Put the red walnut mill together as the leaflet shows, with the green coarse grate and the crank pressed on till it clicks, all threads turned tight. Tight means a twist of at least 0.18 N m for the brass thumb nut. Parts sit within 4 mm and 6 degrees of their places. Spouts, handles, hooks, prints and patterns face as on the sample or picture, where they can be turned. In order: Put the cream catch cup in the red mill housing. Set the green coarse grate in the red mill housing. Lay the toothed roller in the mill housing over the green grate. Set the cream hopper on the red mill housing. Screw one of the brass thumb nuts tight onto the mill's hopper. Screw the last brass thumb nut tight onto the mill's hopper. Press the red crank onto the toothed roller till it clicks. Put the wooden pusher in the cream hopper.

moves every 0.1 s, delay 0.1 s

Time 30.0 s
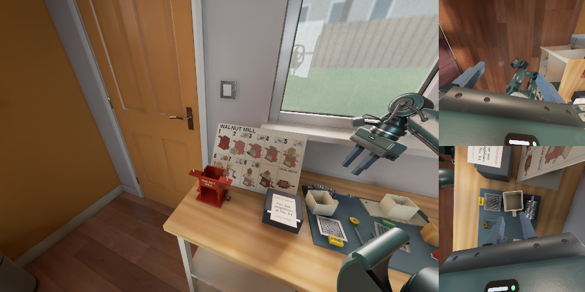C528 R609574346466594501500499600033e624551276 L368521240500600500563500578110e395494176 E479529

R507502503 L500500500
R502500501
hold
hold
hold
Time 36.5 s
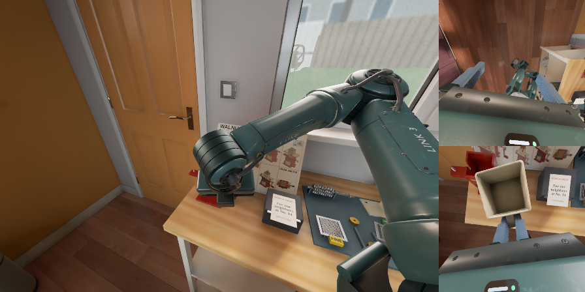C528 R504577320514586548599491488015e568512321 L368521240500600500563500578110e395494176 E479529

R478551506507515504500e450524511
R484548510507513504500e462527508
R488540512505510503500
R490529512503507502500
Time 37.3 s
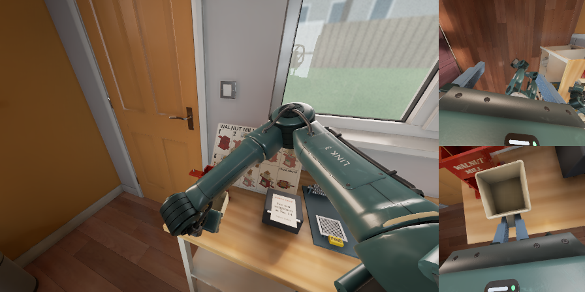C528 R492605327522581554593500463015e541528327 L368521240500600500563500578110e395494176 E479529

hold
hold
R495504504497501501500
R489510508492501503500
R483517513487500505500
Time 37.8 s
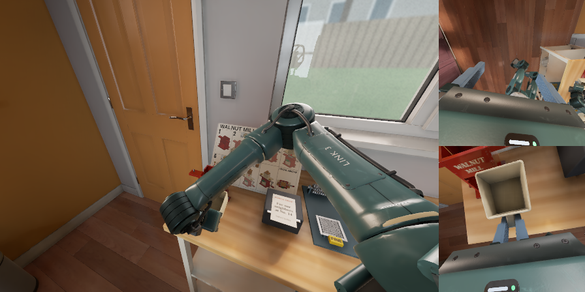C528 R491606328522582553593500462015e541528328 L368521240500600500563500578110e395494176 E479529

R479520516485500506500
R481518517488501505500
R486514516492500504500
R493508514496500502500
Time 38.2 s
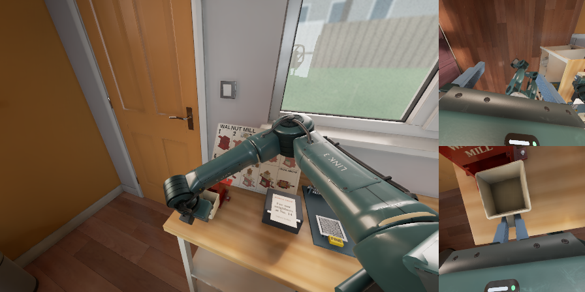C528 R483614334516592535592499462015e543535329 L368521240500600500563500578110e395494176 E479529

R499503512
R502500509
R502500506
R501500503
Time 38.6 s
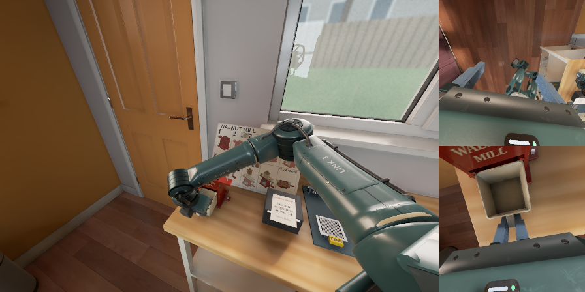C528 R482616339514594532592499462015e544537329 L368521240500600500563500578110e395494176 E479529

hold
hold
R502500504
R504500510
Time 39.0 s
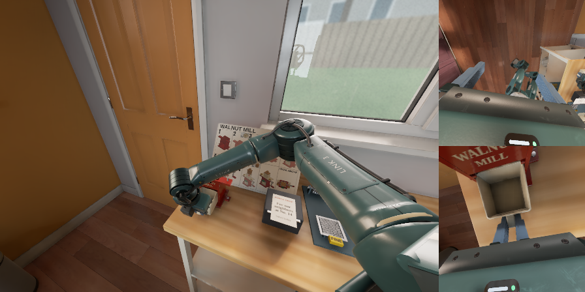C528 R482616340514594532592499462015e544537329 L368521240500600500563500578110e395494176 E479529

R507500517
R509500521
R510499523
R509499521
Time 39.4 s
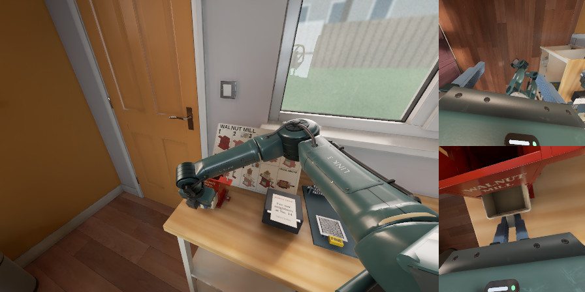C528 R486616348514594532592499462015e548538329 L368521240500600500563500578110e395494176 E479529

R507500517
R505500513e502498500
R504500509e500498500
R502500505e500499500
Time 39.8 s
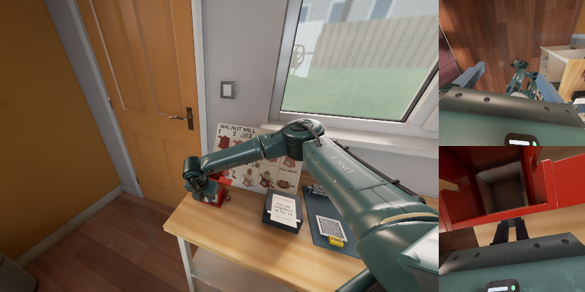C528 R489616355514594532592499462015e550538329 L368521240500600500563500578110e395494176 E479529

R501500502
hold
hold
R500500502500500500520
hold
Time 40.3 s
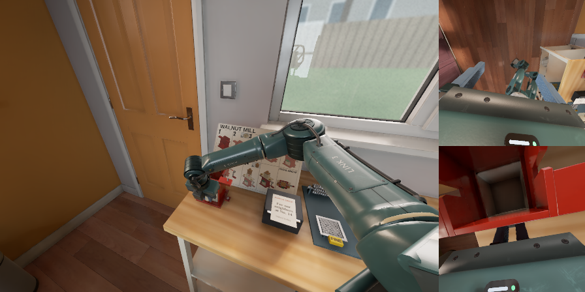C528 R489616356514594532592499462015e551537329 L368521240500600500563500578110e395494176 E479529

hold
hold
hold
hold
R500498498
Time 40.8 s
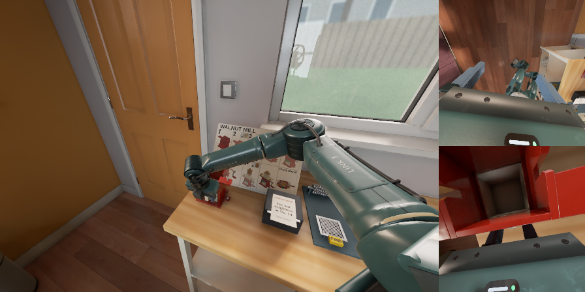C528 R489616356514594531592499462035e551537329 L368521240500600500563500578110e395494176 E479529

R498496494
R496491488
R495485482500499500500
R501479477499494498500
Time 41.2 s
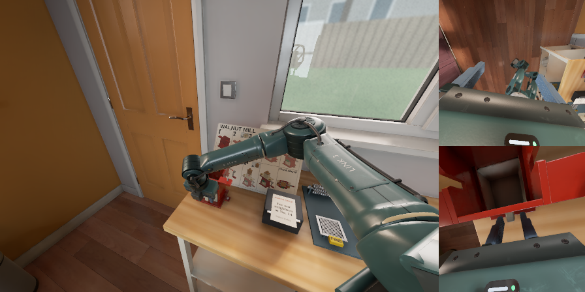C528 R488613352513594532593499462035e550536329 L368521240500600500563500578110e395494176 E479529

R511475473496488497500
R525474473494480496500
R540477475492473494500
R550482478491469493511
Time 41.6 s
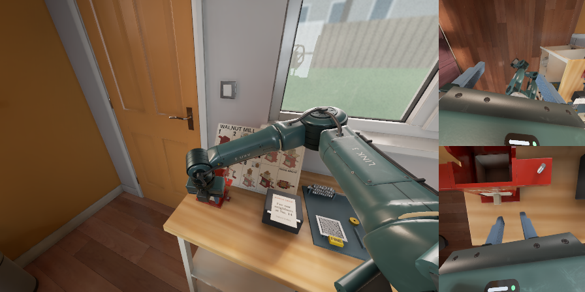C528 R495603341511595529599493485035e558530328 L368521240500600500563500578110e395494176 E479529

R556487481491466494500e564493480
R559490485491465495500e567500473
R561493487492464495500e569507465
R562496490492463495500e567513458
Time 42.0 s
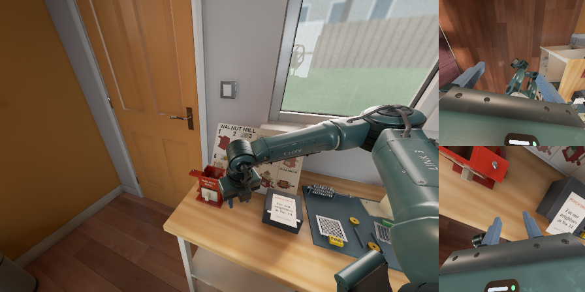C528 R519597333506598520592487536046e585527320 L368521240500600500563500578110e395494176 E479529

R562498492492464496500
R562499493493464496500
R563500494493464497500
R563502496494465498500
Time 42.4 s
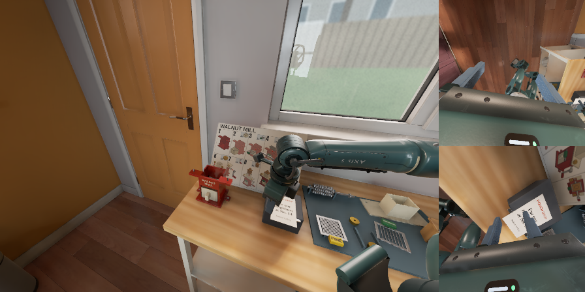C528 R542596330502599513565489576046e612535299 L368520240500600500563500578110e395494176 E479529

R563503498494465499500
R563504498494464499500
R563504499495464500500e511524456
R565505499495463501500e507521461
